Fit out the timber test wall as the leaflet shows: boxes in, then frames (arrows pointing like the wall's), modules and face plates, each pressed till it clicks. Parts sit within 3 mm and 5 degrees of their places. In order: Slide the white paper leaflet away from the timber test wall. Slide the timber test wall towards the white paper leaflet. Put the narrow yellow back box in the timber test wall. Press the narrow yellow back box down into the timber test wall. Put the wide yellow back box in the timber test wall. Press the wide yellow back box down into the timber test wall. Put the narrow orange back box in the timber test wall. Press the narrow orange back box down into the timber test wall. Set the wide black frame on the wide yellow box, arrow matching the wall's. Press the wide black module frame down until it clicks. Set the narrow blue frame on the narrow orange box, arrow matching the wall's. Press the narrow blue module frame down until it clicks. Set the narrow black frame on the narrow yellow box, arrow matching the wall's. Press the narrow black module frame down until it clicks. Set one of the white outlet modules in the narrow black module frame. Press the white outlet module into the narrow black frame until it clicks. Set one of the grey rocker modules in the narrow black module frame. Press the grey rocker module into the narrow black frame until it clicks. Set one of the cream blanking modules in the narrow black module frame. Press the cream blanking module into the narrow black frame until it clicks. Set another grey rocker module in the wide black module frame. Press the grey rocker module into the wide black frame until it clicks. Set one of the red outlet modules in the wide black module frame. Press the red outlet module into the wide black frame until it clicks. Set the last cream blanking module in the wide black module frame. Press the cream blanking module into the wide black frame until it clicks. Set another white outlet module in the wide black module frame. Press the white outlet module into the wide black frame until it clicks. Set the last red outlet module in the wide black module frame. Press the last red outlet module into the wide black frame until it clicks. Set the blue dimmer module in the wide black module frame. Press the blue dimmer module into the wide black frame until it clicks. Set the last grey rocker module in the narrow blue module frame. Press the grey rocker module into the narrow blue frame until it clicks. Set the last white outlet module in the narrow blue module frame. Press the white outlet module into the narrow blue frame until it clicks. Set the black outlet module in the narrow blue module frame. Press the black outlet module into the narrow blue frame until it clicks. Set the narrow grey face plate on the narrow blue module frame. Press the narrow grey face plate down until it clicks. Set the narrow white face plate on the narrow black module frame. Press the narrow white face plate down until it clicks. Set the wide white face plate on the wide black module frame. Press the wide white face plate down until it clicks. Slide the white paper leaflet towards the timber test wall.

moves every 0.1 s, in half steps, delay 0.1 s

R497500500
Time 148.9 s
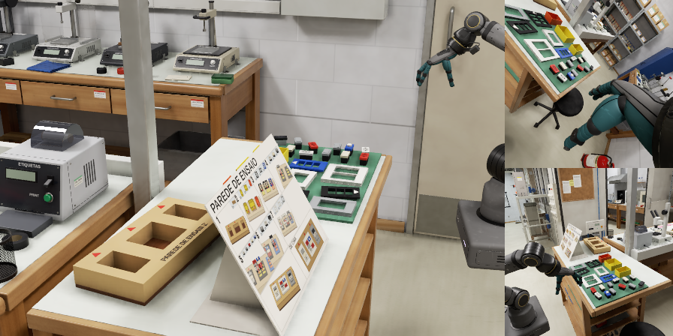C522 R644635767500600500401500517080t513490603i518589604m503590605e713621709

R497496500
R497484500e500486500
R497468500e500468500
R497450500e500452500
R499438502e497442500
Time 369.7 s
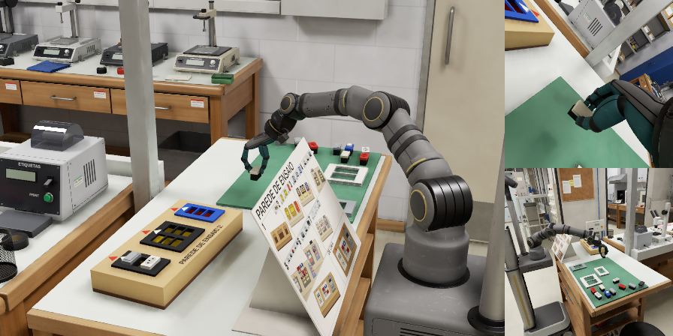C522 R500673681500600501405500532019t513523604i517555605m504555605e574611616

R424482355
R423482351498502499500
R421480350
R421482350498504499500
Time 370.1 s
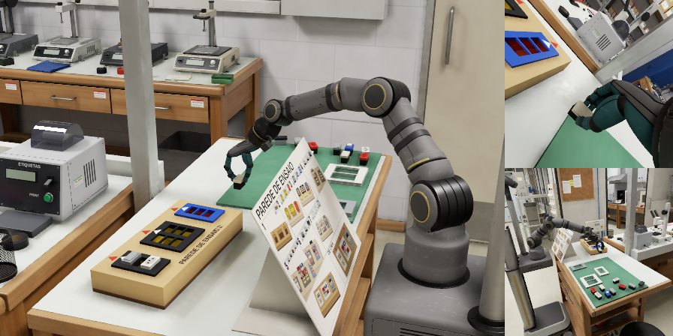C522 R486670656500600501406500533019t513523604i517555605m504555605e569598602

R421484350
R421488350
R421490350498502499500
R421492350
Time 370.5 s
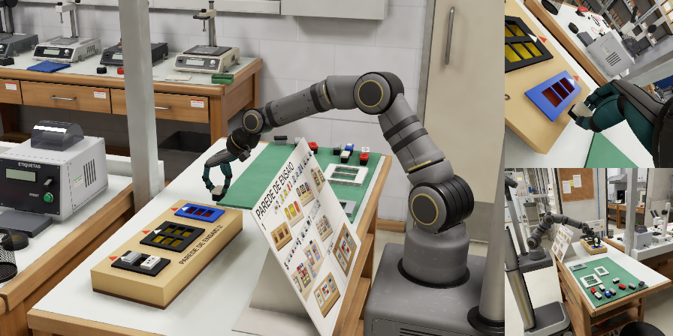C522 R475668635501600500406500535019t513523604i517555605m504555605e564594593

R421492350498504499500
R421492350500504500500
R421492350
R421494350
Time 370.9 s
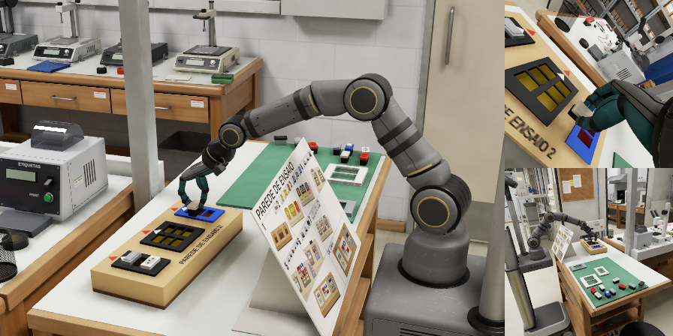C522 R460667608502600500407502537019t513523604i517555605m504555605e555593578

R421494350500502500500
R420494352
R422494356500504500500
R432500372
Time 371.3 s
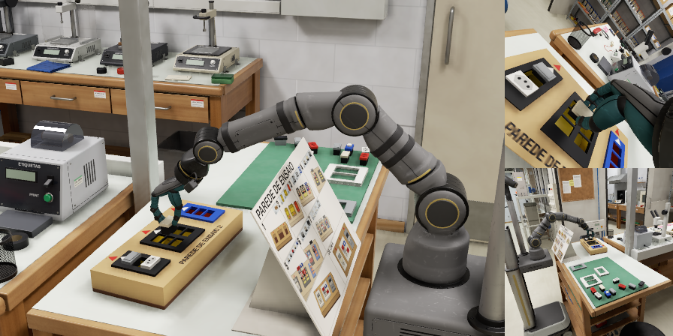C522 R449666587502600500407502538019t513523604i517555605m504555605e548597570

R445506393
R465516430
R479524459
R491524482
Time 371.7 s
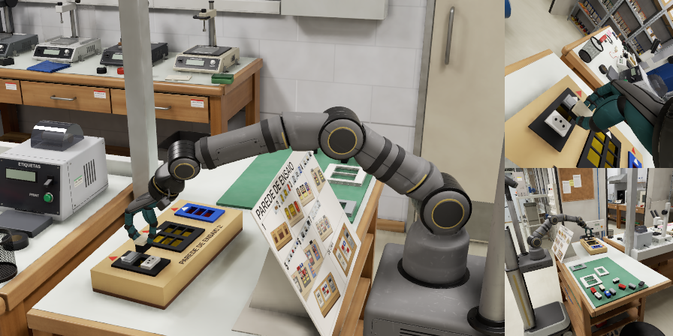C522 R439667568502600500408502539019t513523604i517555605m504555605e540606561

R497518495
R500510500
hold
hold
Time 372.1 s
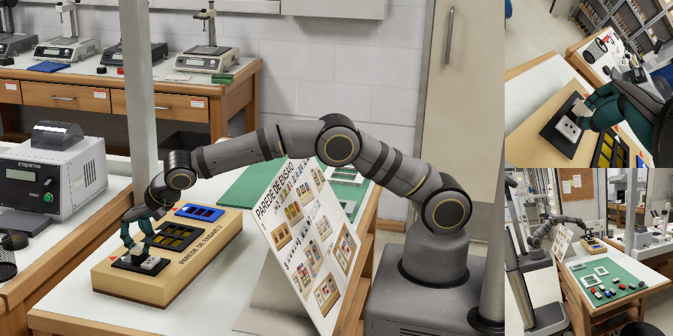C522 R437670566502600500408502539019t513523604i517555605m504555605e539608560

hold
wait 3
R502498504
Rt500510497i500495499
hold
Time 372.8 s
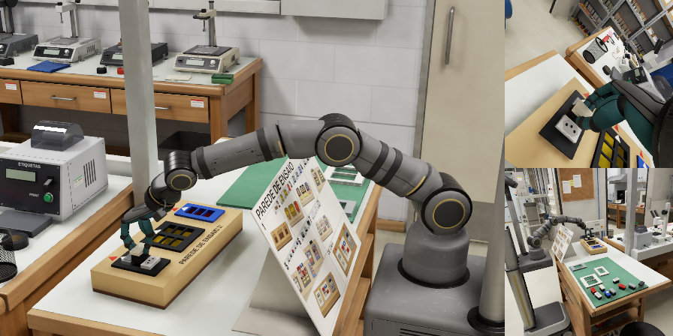C522 R438670566502600500408502539019t513523604i517555605m504555605e539608560

R502500501
hold
hold
R502502501503502503500
R502506501505502504500
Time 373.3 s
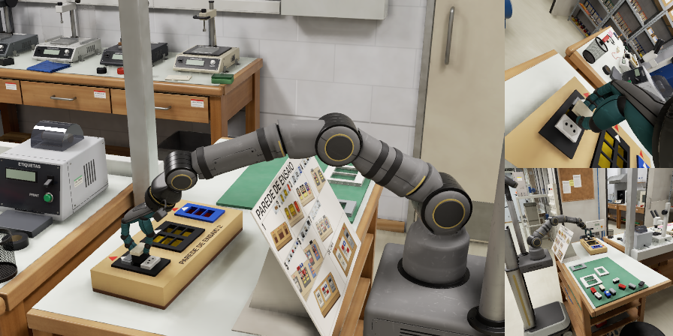C522 R438671566502600500408502539019t513524604i518555605m504555605e539607560

R502508501
R502508501503502503500
R502508501
R502508501
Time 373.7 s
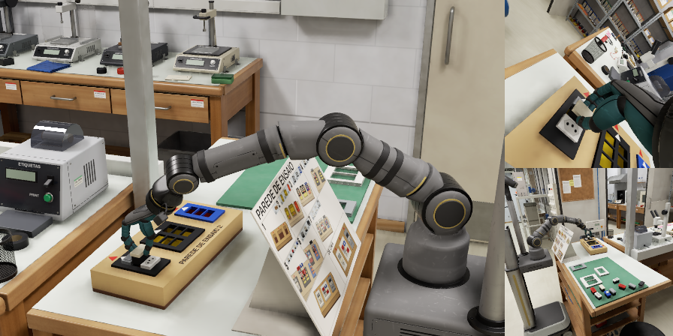C522 R438672566500600502408499540019t513524604i518555605m504555605e539607559

R502508501
R502508501
R500506503
R500504503
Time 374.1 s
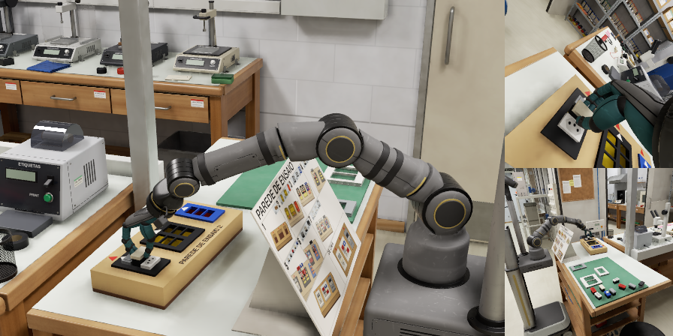C522 R438673566500600503408499540019t513524604i518555605m504555605e539607558

R500502503
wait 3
Rt500507498i500496499m500497499
R500498500t500502500i500499500m500499500
Rt500499500i500501500m500501500
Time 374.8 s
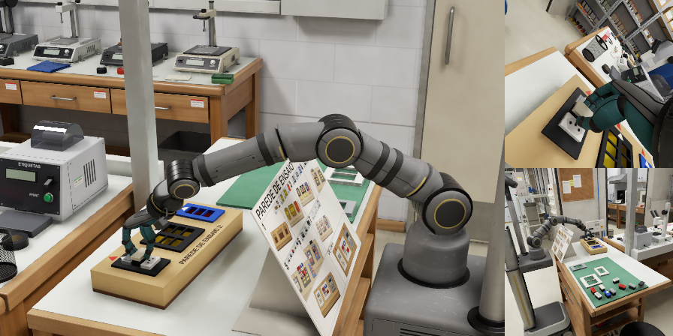C522 R438674566500600503408499540019t512523604i518555605m504555605e539608558

Rt500499500i500501500m500501500
Rt500498500i500502500m500502500
Rt500498500i500503500m500503500
Rt500497500i500503500m500504500
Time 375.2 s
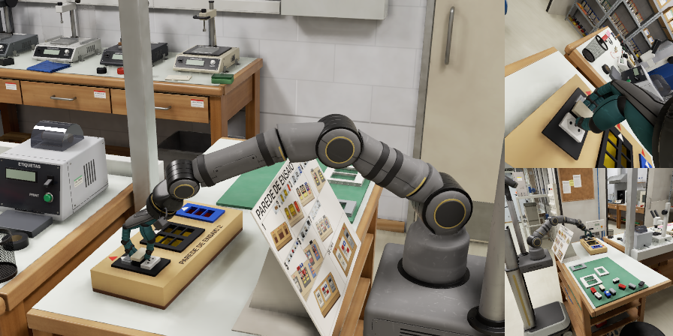C522 R438674566500600503408499540023t512521604i518557605m504557606e539608558

hold
Ri500502500
hold
R500492503
R500482503
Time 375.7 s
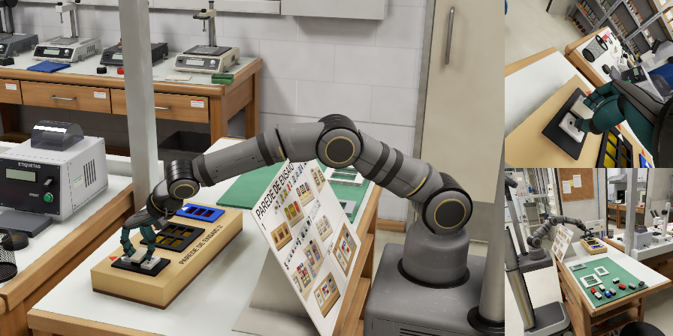C522 R438674566500600503408499540029t512519604i518560605m504561606e539608558

R500474503
R502476501
R502482501t500506500i500494500m500494500
R502488501t500511500i500489500m500488500
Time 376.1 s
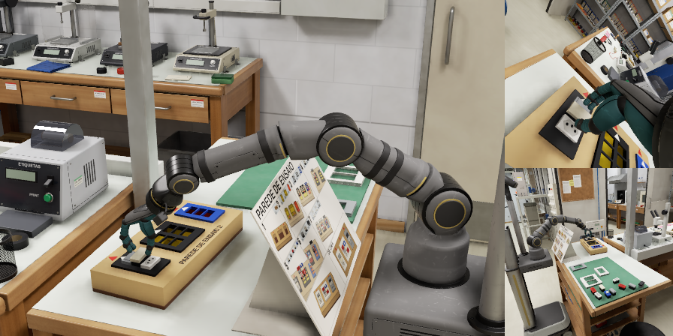C522 R438671566500600503408499540029t512519604i518561605m504561606e540607558

Rt500511500i500488500m500488499
Rt501511497i500493498m500496498
Rt501500500i500498500m500498500
Rt500501500i500498500m500499500
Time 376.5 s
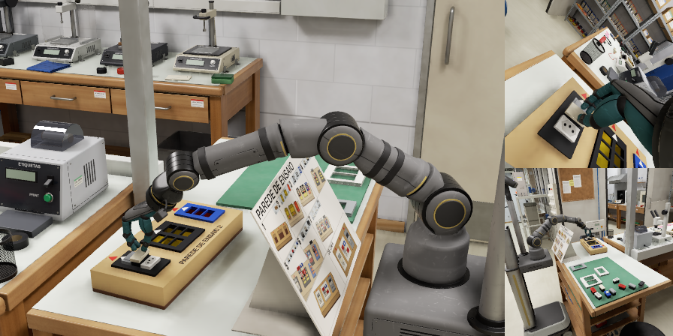C522 R438669566500600503408499540005t513532603i518548605m504550604e540606558

Rt502515494i499488496m500493498
Rt500499501i500499500m500498500
Rt500503499i500497499m500499499
Rt500497501i500501500m500501500
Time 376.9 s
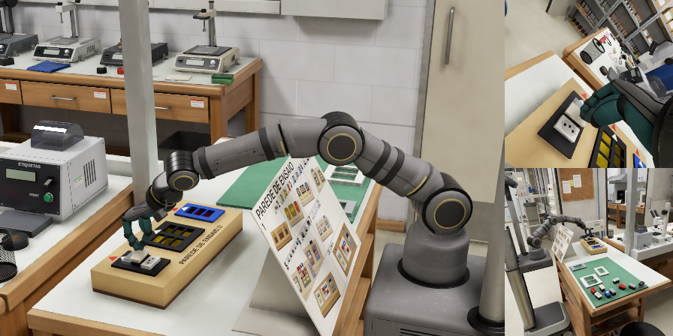C522 R438669566500600503408499540000t513534603i517545604m503546604e540606558

R500502503t500497501i500502501m500501501
R502510504497500500500
R503518505496500499500m500501501
R502524504
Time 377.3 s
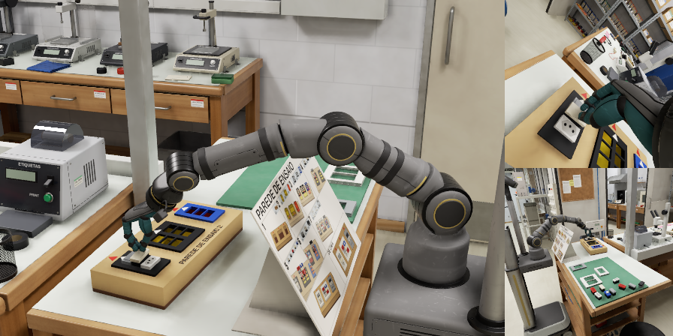C522 R438671566500600502408499540003t513531604i517547605m503547605e540607559

R502528504
R500532503
R500534503i500501500
R500532503498502499500
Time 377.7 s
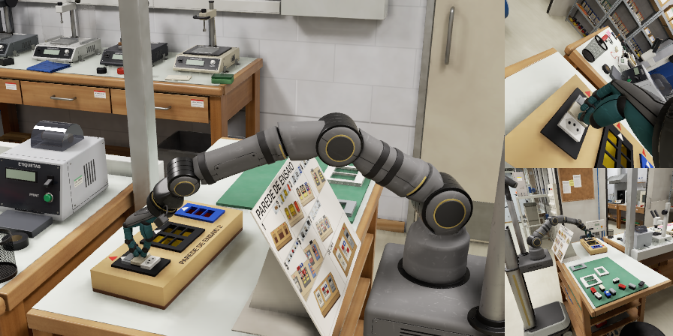C522 R438673567500600501408499540003t513531604i517547605m504547605e539607559

R500534503t499500501
R500528503m500501501
R500528503
Ri501501500
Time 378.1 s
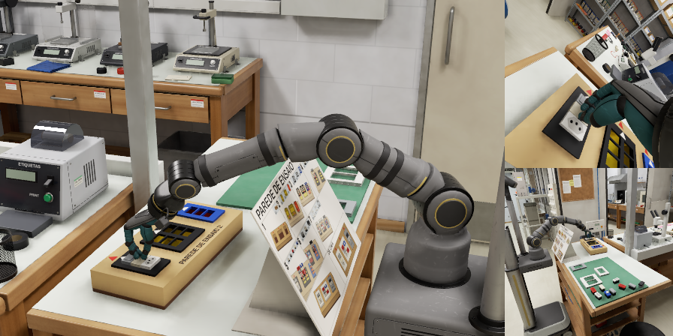C522 R438675567499600500409499541003t513532604i517548605m503548605e539608559

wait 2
R500520503t500495500i500502500m500503500
R500510503t500494500m500504500
R500494503t500487500i500508500m500510500
R500478503t500481500i500514500m500515500
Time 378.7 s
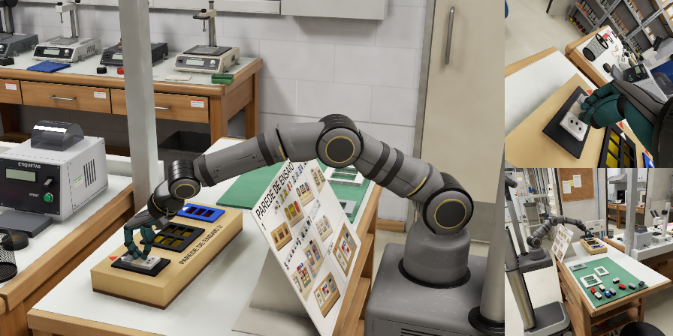C522 R438675567500600500409500541005t513531603i518548604m504549605e539608559

R500468503t500481501i499516501m500515500
R500464503t500492500i499508500
R500476503t500501500i499500500m500500501
Rt500505500i500497500m500496500
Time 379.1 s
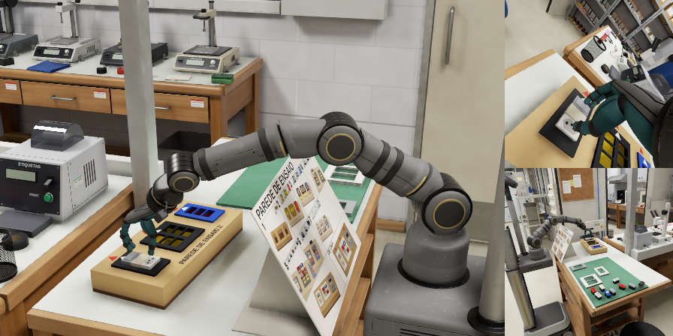C522 R438670567500600500409500541036t513515604i517562605m503565605e540606559

Rm500495500
hold
hold
hold
B500497500
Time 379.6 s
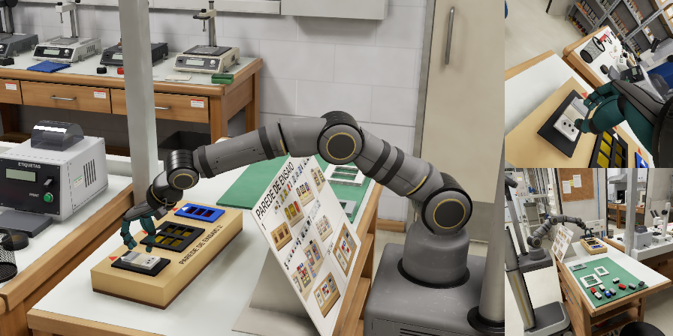C522 R438670567500600500409500541028t513519604i517560605m504560605e540606559

B500489500
B500476500
B500462499
B500450499
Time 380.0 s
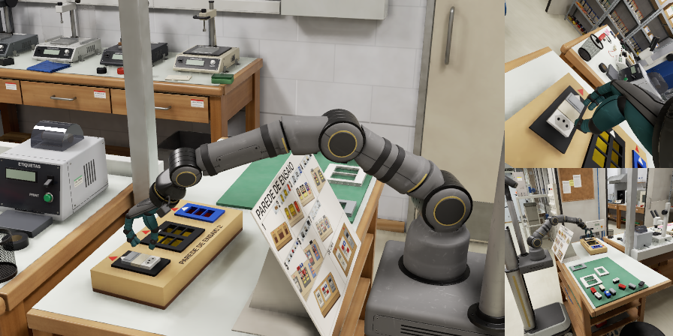C522 R440670572500600500409500541028t513519604i517560605m504560605e541606563

B499441499
B499435499
B499431499
B500429499
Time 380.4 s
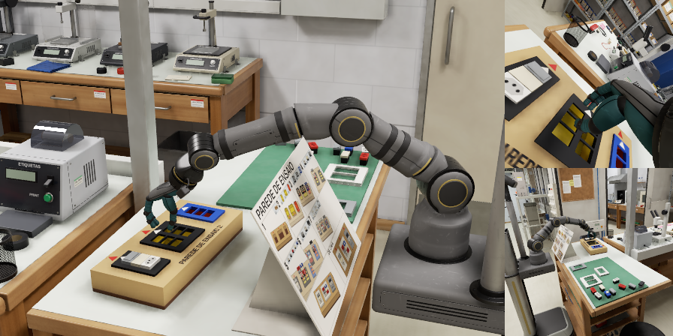C522 R448670595500600500409500541028t513519604i517560605m504560605e549606584

B500430499
B500435499
B500443499
B500452499
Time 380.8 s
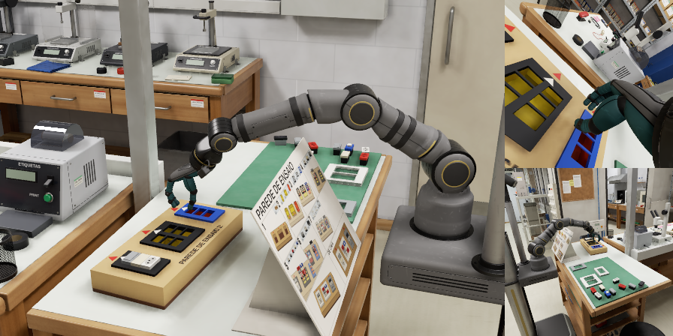C522 R457670621500600500409500542028t513519604i517560605m504560605e558606610

B500463499
B499476500
hold
hold
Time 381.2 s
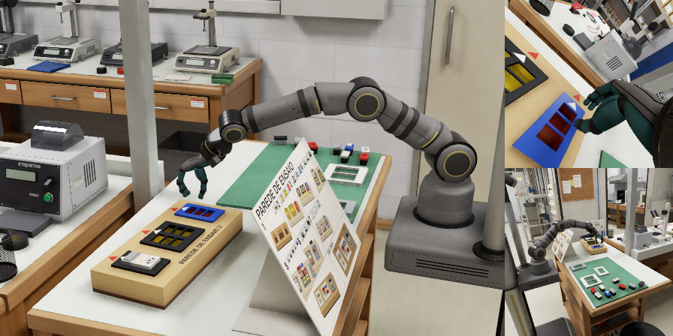C522 R461670634500600500409500542028t513519604i517560605m504560605e563606625

hold
hold
hold
R515500520
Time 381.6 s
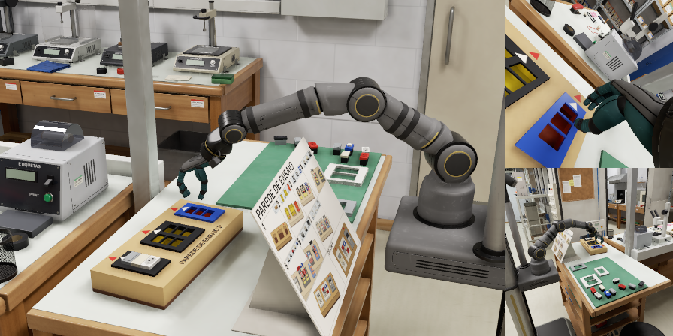C522 R461670633500600500409500542028t513519604i517560605m504560605e563606625

R531502538
R557502572500498500500
R578504597
R596504620500496500500
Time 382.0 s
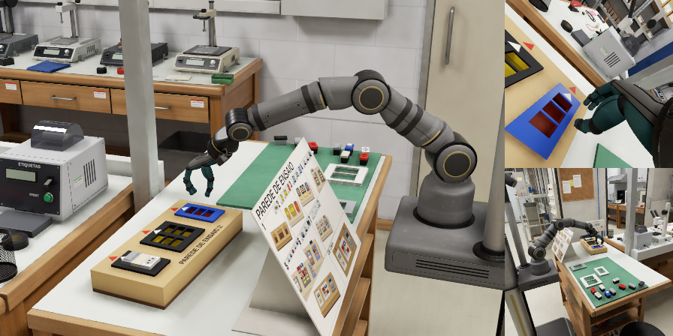C522 R468670642500600500409500541028t513519604i517560605m504560605e568600629

R604506629500496500500
R607506634500494500500
R609506635
R609506635500494497500
